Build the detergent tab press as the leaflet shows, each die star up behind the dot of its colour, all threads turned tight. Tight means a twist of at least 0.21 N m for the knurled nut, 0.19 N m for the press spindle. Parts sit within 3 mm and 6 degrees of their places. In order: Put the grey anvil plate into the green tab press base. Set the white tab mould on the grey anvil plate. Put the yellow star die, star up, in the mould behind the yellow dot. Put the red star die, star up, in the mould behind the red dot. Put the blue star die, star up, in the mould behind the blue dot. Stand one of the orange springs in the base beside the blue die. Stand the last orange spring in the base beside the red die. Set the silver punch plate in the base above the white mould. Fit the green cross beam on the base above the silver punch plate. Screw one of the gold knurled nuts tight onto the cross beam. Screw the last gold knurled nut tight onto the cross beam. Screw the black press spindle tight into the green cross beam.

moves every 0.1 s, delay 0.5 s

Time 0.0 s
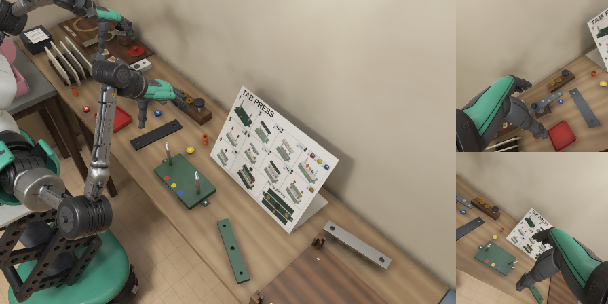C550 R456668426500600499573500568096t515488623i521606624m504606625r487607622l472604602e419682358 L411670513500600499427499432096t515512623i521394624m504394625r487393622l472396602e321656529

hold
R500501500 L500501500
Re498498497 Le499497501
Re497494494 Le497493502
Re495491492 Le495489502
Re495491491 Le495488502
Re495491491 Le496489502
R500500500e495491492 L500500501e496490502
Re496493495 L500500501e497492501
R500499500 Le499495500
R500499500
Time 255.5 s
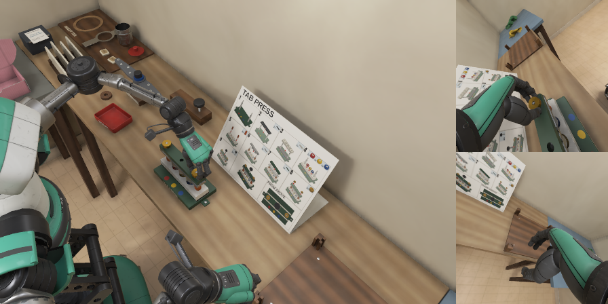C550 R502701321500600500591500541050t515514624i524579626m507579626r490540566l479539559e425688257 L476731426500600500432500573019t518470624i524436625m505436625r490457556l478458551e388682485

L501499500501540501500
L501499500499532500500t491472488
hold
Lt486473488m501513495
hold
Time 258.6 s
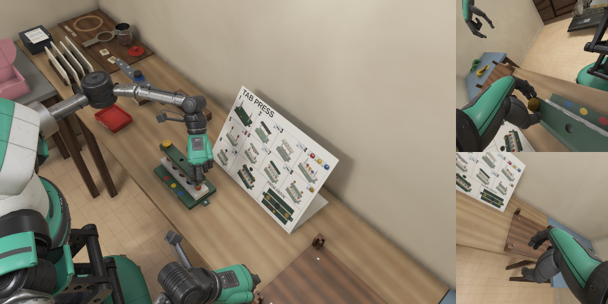C550 R502701321500600500591500541050t515514624i524579626m507579626r490540566l479539559e425688257 L476731425500600500488500599036t515479624i524428626m507428626r490461564l479461559e399690477

L500500500500498500500
L500500500500481500500e488494511
L499500500500463500500
L498499501500455500500
L499500500500453500500
L500500499500453500500e483477509
L500500499500454499500
L500500499499455499500
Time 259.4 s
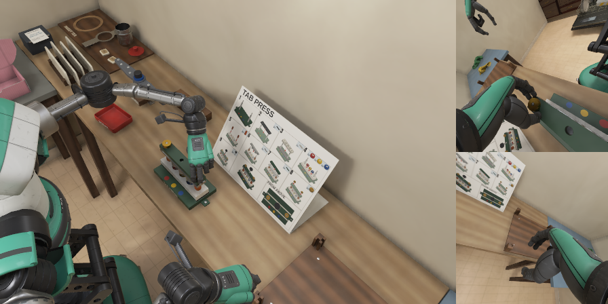C550 R502702321500600500591500541050t515514624i524579626m507579626r490540566l479539559e425688257 L477732425500600500470500595035t515479624i524428626m507428626r490460566l479461560e394688481

L500500500499455500500
L500499500500454500500e514483487
L501499500500452500500
L501499500500452499500
L501500500500453500500e528492474
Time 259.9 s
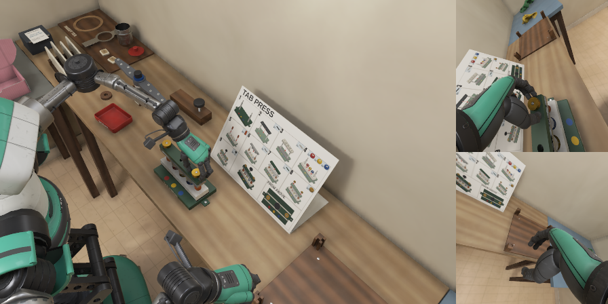C550 R502701321500600500591500541050t515514624i524579626m507579626r490540566l479539559e425688257 L476731425500600501408500540035t515479624i524428626m507428625r490460566l479461560e386678486

L500499500501468500500
L500499500501487500500
L500499500
Lt500499500i500502500m500502500
Lt500495500i500506500m500506500
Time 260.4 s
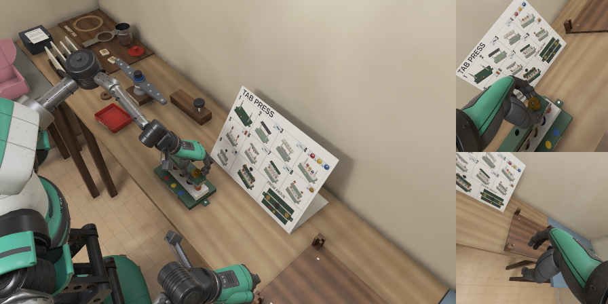C550 R502701321500600500591500541050t515514624i524579626m507579626r490540566l479539559e425688257 L476731425500600499410500457036t515479624i524428626m507428626r490460566l479461560e397671476

hold
Lt500496500i500506500m500506500
Lt500496500i500506500m500506500
Lt500501500i500504500m500503500
Lt500495499i499503499m499503499l500500499
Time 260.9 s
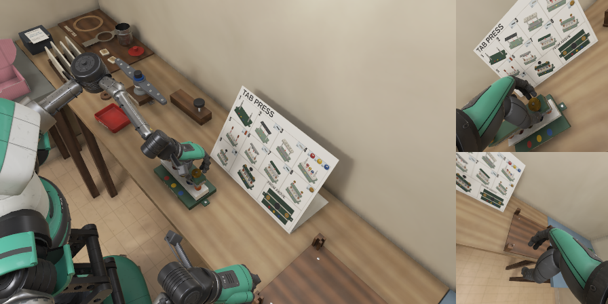C550 R502701321500600500591500541050t515514624i524579626m507579626r490540566l479539559e425688257 L476731425501600500420501440034t515478624i524429626m507429626r490460566l479461560e399671473

Lt501488497i498505498m499505497r500500497l501500497
Lt502482495i498508497m499507496
Lr500500497l501499497
L499499500500499500500i499510497m500508497r500500497l501500497
Lt502484496l500500498
Lr500500497l500500498
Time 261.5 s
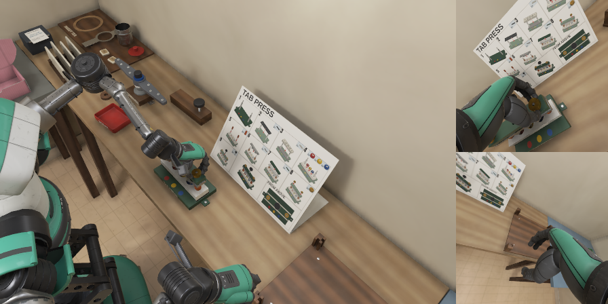C550 R502701321500600500591500541050t515514624i524579626m507579626r490540566l479539559e425688257 L476731425500600500420500440024t515474624i524436626m506436626r490460566l479461559e399671473

hold
Lr499500497l500499498
hold
L499499500
Lr500499499l500499499
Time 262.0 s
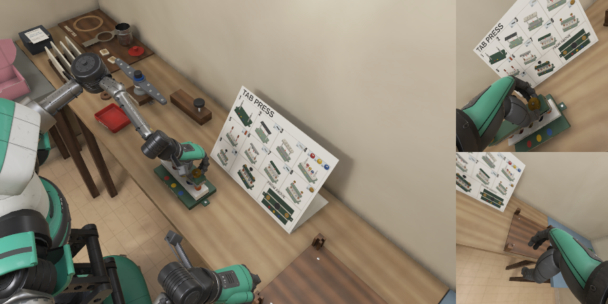C550 R502701321500600500591500541050t515514624i524579626m507579626r490540566l479539559e425688257 L476731425500600500420500440021t514472624i524436625m506436625r491460560l479460554e399671473

hold
hold
L499499500500523501500t503481494i498512496m500510496r500498499l500499499
L499499500500542501500t504473490i497515495m499514494e474505525
L499499500500532499500t502472490i497516495
Lt498472490i498518494m500510496
L499499497500503500500t496473490
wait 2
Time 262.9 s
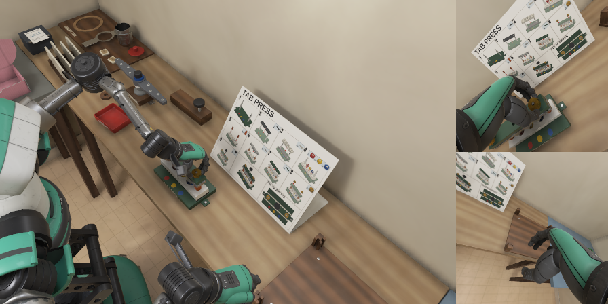C550 R502702321500600500591500541050t515514624i524579626m507579626r490540566l479539559e425688257 L476731426499600500409499458021t517472624i524435625m506438625r490458557l478458551e394672479

L499499498499512500500t494473489
L500499497500522500500
L500499497500517500500
Lt492474490
L500499497
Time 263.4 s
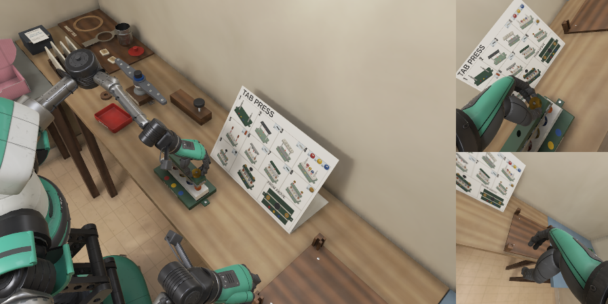C550 R502702321500600500591500541050t515514624i524579626m507579626r490540566l479539559e425688257 L476731426500600501403500476019t520471624i524434626m506439625r490458556l478458551e392672480

hold
L499499497500503500500t490474489
L499499497500513500500
L500499497499521500500
L500499496499517500500
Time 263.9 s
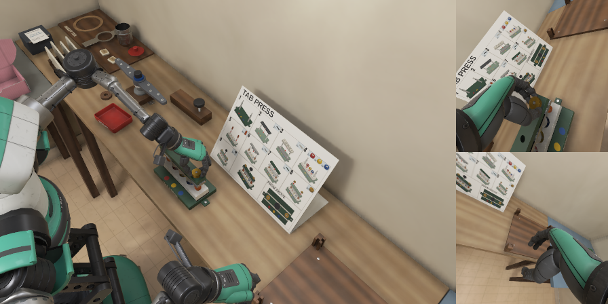C550 R502701322500600499591500541050t515514624i524579626m507579626r490540566l479539559e425688257 L476731426500600500400500496018t521470624i525434626m505440624r490458556l478458551e389674483

Lt488474489m501507497e498498501
Lt498475490i496523492m501507497
L498499494t510476492i496520494m500510495
Lt513484495i496517495
Lt513492498i497511496m500501498r500500502l500501501
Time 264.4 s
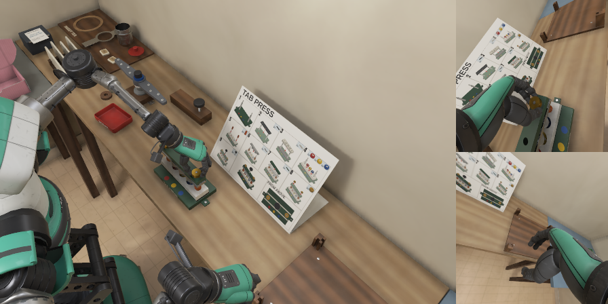C550 R502701322500600499591500541050t515514624i524579626m507579626r490540566l479539559e425688257 L476731427500600500401500514018t519471624i525434626m505441624r490458556l478458551e387676485

Lt510508503i499500498m500490501r500502506l501503503
Lt509519504i500492499m500484502r500501505l501501505
Lt510521505i500492500m501482503r500501507l500501504
Lt509517503i499492500m501487502
Lt505507501i499497500m500496500r500501503l500500502
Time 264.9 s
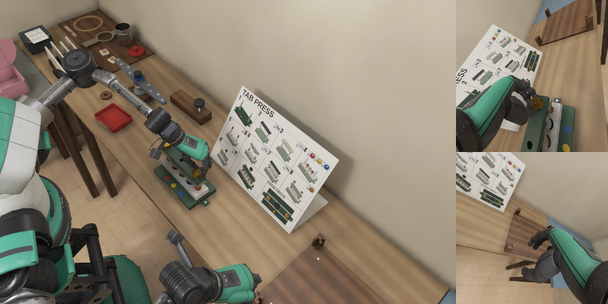C550 R503702322500600499591500541050t515514624i524579626m507579626r490540566l479539559e425688257 L477731427501600500402501517003t503458619i525436626m506446623r490458556l478458551e386675485

Lt502501500r500500501
L500499501i500501500l501500502
L500493500t500498500m500501500
L499487500
L499485500l500501501
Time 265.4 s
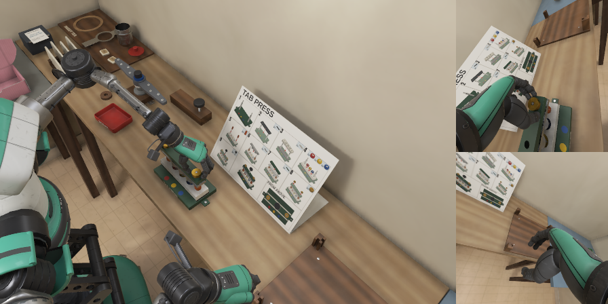C550 R502701321500600500591500541050t515514624i524579626m507579626r490540566l479539559e424688257 L476731425501600500402501518040t514481624i524426625m507425626r490460565l478460556e387675485

L500487500
L500492500
hold
hold
hold
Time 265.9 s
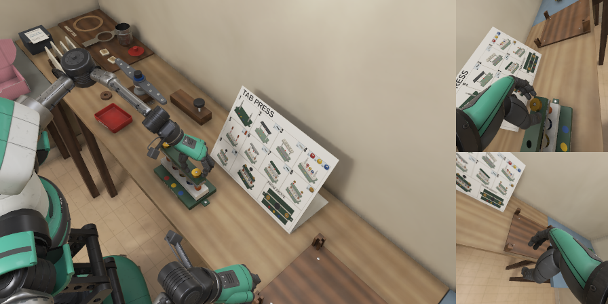C550 R502701321500600500591500541050t515514624i524579626m507579626r490540566l479539559e425688257 L476728425500600500402501518038t516480624i524427625m506427625r490460566l479460558e386674485

hold
L500500500
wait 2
L501500500500496500500t499503500i500497500m500497500
L501501500500491500500
L500501500500487500500
L500500500500483500500t500501500
L501500500501482500500e507490492
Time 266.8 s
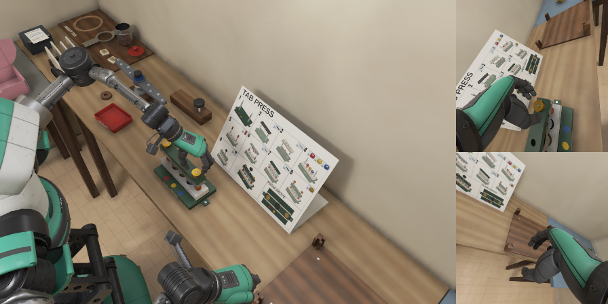C550 R502701321500600500591500541050t515514624i524579626m507579626r490540566l479539559e425688257 L476725425500600500402500518038t516480624i524427625m506427625r490460566l479461559e386673485

L501501499501482500500
L501501499500482500500
L501500499500482500500
L501501500500482500500
L501502500500482500500
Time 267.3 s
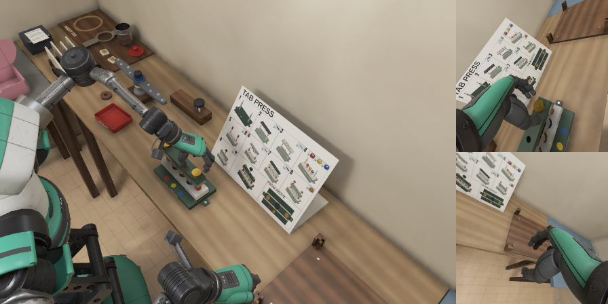C550 R502701321500600500591500541050t515514624i524579626m507579626r490540566l479539559e425688257 L476726426500600500400500493044t515482624i524424625m506424625r490460566l479461559e389671482

L500503500500484500500
L500505500501487500500
L500510500501492501500
L500514500e505502496
L500510500500499500500
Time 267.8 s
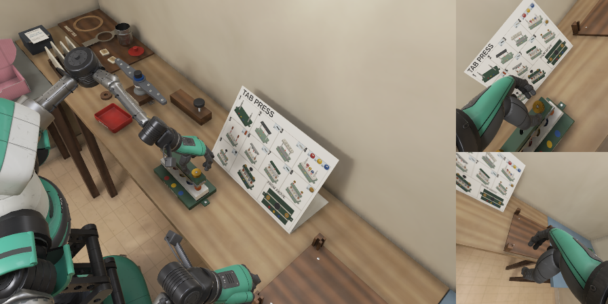C550 R502701321500600500591500541050t515514624i524579626m507579626r490540566l479539559e425688257 L477726425500600500408500460044t515482624i524424625m506424625r490460566l479461559e395669477

hold
hold
L500500500t500497500i500503500m500502500
Lt500495500i500505500m500505500
Lt500495500
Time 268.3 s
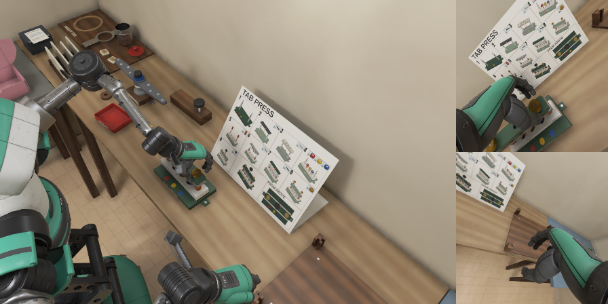C550 R502701321500600500591500541050t515514624i524579626m507579626r490540566l479539559e425688257 L477731425499600501415500448044t515482624i524424625m506424625r490460566l479461559e398669474

Lt500495500i500505500m500505500
Lt500496500i500505500m500505500
Lt500501500i500505500m500505500
Li500505500m500505500
Li500505500m500505500
Li500505500m500505500
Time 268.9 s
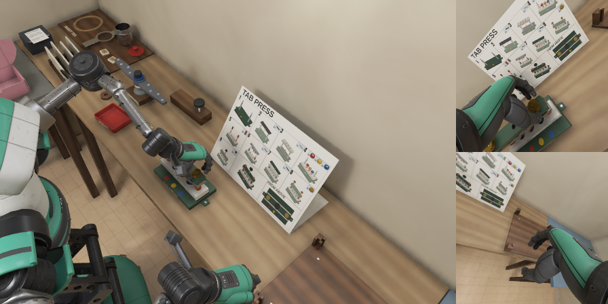C550 R502701321500600500591500541050t515514624i524579626m507579626r490540566l479539559e425688257 L477731425499600501415500448035t515478624i524428625m506428625r490460566l479461559e398669474

Li500505500m500505500
Li500505500m500499500
Lt500496499i500501499m500501499
Lt501490498i499503498m500504498r500500499l500500499
Lt501485497i499506497m500507497r500500497l501500497
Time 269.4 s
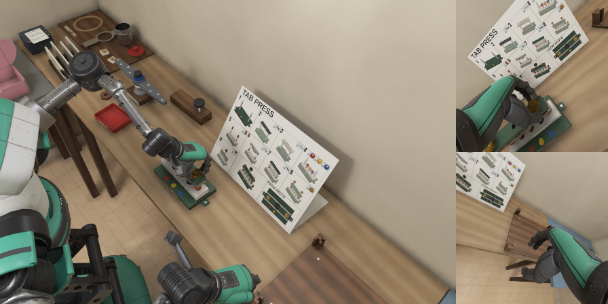C550 R502701321500600500591500541050t515514624i524579626m507579626r490540566l479539559e425688257 L477731425499600501415500448027t515478624i524436625m506436625r490460566l479461559e398669474

Lt501488498i499506498m500506498
Lr500500497l501499497
Lr500500497l501499498
Ll500499498
Lr500500497l500500498
L499500500500501500500
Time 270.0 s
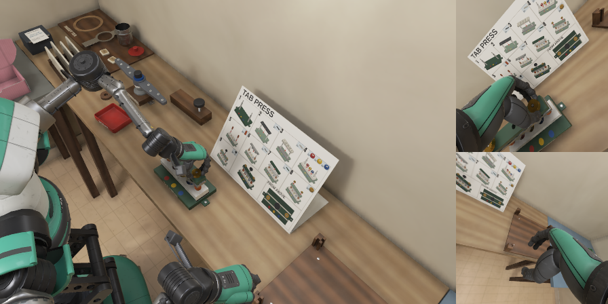C550 R502701321500600500591500541050t515514624i524579626m507579626r490540566l479539559e425688257 L477732425499600501415500448023t515476624i524439625m506438625r490460563l479461557e398669474

L500500500500506500500m500506498r500499497l500499498
L500500500500510500500
L500500500500507500500
L500500500500503500500t499489498r499499498l500499499
Lt499488497i499507498
Lt499486496m499506497l500499499
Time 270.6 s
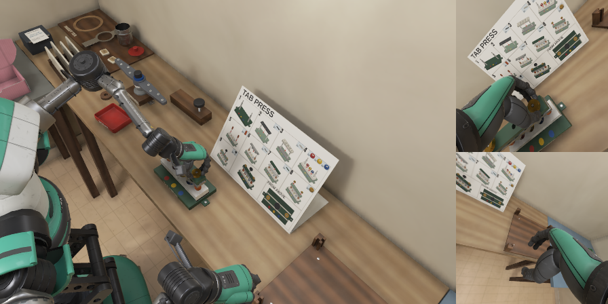C550 R502701321500600500591500541050t515514624i524579626m507579626r490540566l479539559e425688257 L477732425499600501414500449023t515476624i524439625m506438625r491460559l479460553e397670475

L499500500500504500500t499481495i498509497m499508496r500499499
L499500499499523500500t500473491i497514495m499513494r500499500
L498500499499543501500t500472491e478510521
L497500499500549500500i498514495
L498500498499548500500t496474491i498516494
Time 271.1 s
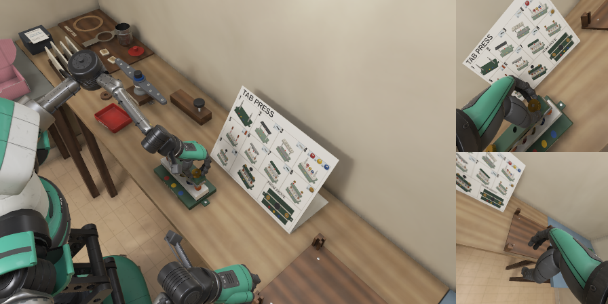C550 R502701321500600500591500541050t515514624i524579626m507579626r490540566l479539559e425688257 L477732425499600501410500457022t516476624i524439625m506439625r490458556l478458551e396670476

L499500498499535500500t492476491m501513494e490510509
L499500500500517500500t490477492r500499499
L498500500500505500500t487477491
hold
Lt486477491i497514495
